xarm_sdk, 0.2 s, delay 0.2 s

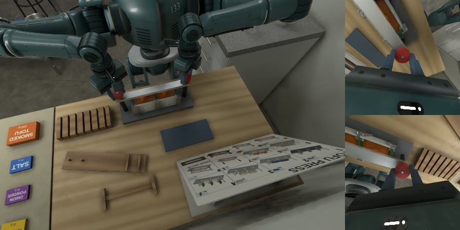R 293 -213 147, 0 0 -100, 53 -85 0, 36. L 294 57 148, 2 1 -100, -68 74 -1, 37. Base. Camera 692 -110 669, -44 12 -89, 28 96 -1
right.set_servo_cartesian([293.2, -213.5, 147.4, 179.8, 0.1, 32.1])
right.set_gripper_position(281)
left.set_servo_cartesian([294.3, 56.9, 148.5, -179.5, 1.3, -137.4])
left.set_gripper_position(289)
base.move(0.0, 0.0, 0.0)

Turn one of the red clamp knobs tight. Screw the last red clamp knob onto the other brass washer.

right.set_servo_cartesian([294.1, -212.4, 146.3, 179.8, -0.5, -19.7])
right.set_gripper_position(0)
left.set_servo_cartesian([294.5, 56.7, 148.3, -180.7, 0.6, -185.8])
left.set_gripper_position(0)
base.move(-0.1, -0.1, 0.0)
